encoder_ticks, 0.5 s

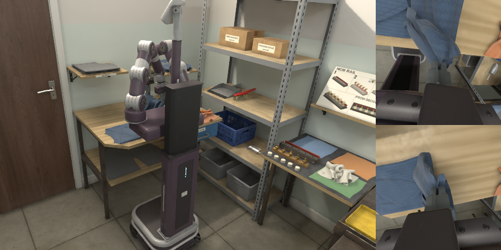R joints -10 33 -5 105 -8 49 15, 469 -142 1049, 0 -10 -99, 0 -99 10, 3. L joints -56 20 4 114 10 33 47, 265 -145 1050, 1 -18 -98, -1 -98 18, 4. Torso joints 749. Base. Camera -1247 902 1744, 69 -59 -43, -63 -78 6
1938,2424,1986,3244,1961,2603,2217,3,1415,2279,2095,3349,2160,2422,2586,4,749,0,0,2048

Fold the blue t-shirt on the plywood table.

1930,2424,1985,3242,1958,2606,2227,0,1419,2271,2097,3359,2165,2417,2578,6,749,-1,-118,2048
